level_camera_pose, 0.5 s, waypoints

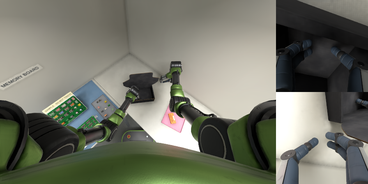R 248 819 536, -50 87 0, -87 -50 -2, 17, tips 0 -17 144, 12 16 146, -12 18 146. L -15 918 426, 18 98 3, -32 3 95, 40, tips 0 29 145, 12 -29 146, -12 -29 147. Base. Head 0 63. Camera 938, 0 89 45, 100 0 0
R562705384450587500413450498017t500500500i500500500m500500500 L496729357518598503468503595040t500500500i500500500m500500500 B500500500 E500500

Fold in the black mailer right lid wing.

R549701393430571502429430502005t500502501i500498501m500496500 L496732356518598502468504595043t500503501i500501500 E501500
